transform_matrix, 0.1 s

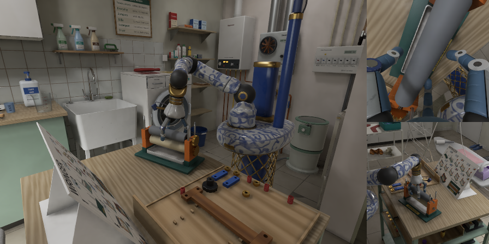R 468 -115 121, 4 -15 -99, -98 -17 -1, 86, tips 0 -59 147, 40 24 147, -40 24 147. Base. Camera 1005 517 444, -66 -69 -30, -72 69 1
matrix: 0.168 -0.985 0.040 0.468 -0.973 -0.172 -0.151 -0.115 0.156 -0.013 -0.988 0.121; gripper: 0.086; thumb: 0.000 -0.059 0.147; index: 0.040 0.024 0.147; middle: -0.040 0.024 0.147
base: 0.000 0.000 0.000

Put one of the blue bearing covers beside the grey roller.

matrix: 0.168 -0.985 0.040 0.468 -0.973 -0.172 -0.151 -0.114 0.156 -0.013 -0.988 0.121; gripper: 0.085; thumb: 0.000 -0.054 0.147; index: 0.041 0.025 0.147; middle: -0.041 0.024 0.147
